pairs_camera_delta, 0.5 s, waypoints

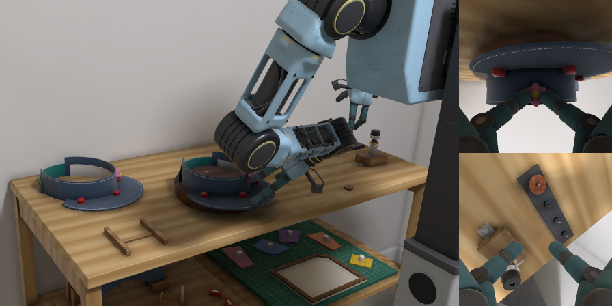R 358 -100 1609, -19 74 64, -3 -66 75, 112, tips 19 -89 118, 19 88 118, -19 23 131, -19 -23 131. L 75 71 1284, -75 48 46, -38 26 -89, 112, tips 18 88 118, 19 -88 118, -19 -12 128, -19 13 127. Base. Camera 1365, 5 -94 -34

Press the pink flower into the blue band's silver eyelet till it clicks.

R: position x=-3 y=+0 z=+1 rotation rx=+0.0 ry=+0.0 rz=-0.1 index index_x=+0 index_y=+0 index_z=+0 middle middle_x=+0 middle_y=+0 middle_z=-1 ring ring_x=+0 ring_y=+0 ring_z=+0 | L: position x=-3 y=+0 z=+1 rotation rx=+0.1 ry=-0.3 rz=-0.1 index index_x=+0 index_y=+0 index_z=+0 middle middle_x=+0 middle_y=+9 middle_z=-3 ring ring_x=+0 ring_y=-9 ring_z=-3 | base forward=+0 left=+0 turn_left=+0.0
